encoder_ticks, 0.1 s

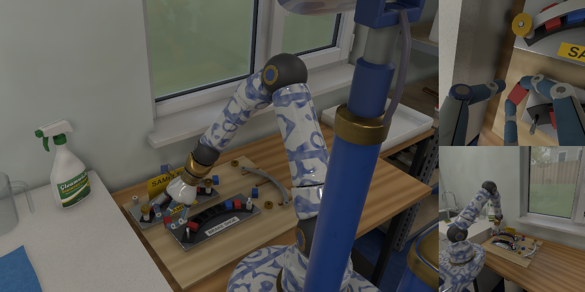R joints 20 39 28 118 35 20 74, 499 145 92, 15 48 -86, -23 -83 -50, 27, tips 0 -19 145, 21 10 146, -21 10 146. Torso joints 568. Base. Camera -281 491 905, 69 -47 -55, -56 -83 1
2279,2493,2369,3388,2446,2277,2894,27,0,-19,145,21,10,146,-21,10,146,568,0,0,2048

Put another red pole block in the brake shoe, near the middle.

2421,2535,2407,3338,2353,2410,2743,13,0,-19,144,14,8,144,-15,8,144,567,0,0,2048
